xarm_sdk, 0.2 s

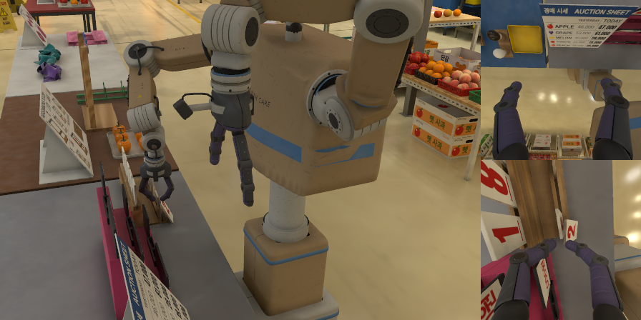R 284 -320 99, -6 -23 -97, -97 26 -1, 13, tips 0 -15 146, 0 15 147. L 311 353 511, 0 0 -100, 0 -100 0, 126, tips 0 75 146, 0 -74 147. Base. Camera 579 1021 888, -35 -83 -44, -92 39 2
right.set_servo_cartesian([283.9, -320.2, 98.9, -179.6, -13.9, -104.9])
right.set_gripper_position(91)
right.move_thumb(0.0, -15.2, 145.9)
right.move_index(0.0, 14.8, 146.6)
left.set_servo_cartesian([311.3, 353.3, 510.6, -179.9, 0.1, 0.0])
left.set_gripper_position(850)
left.move_thumb(0.0, 74.5, 146.0)
left.move_index(0.0, -74.1, 146.5)
base.move(0.0, 0.0, 0.0)

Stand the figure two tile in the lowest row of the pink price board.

right.set_servo_cartesian([283.8, -320.7, 98.8, -179.4, -14.0, -105.1])
right.set_gripper_position(89)
right.move_thumb(0.0, -15.1, 145.9)
right.move_index(0.0, 14.7, 146.1)
left.set_servo_cartesian([311.4, 353.4, 510.8, -179.9, 0.1, 0.0])
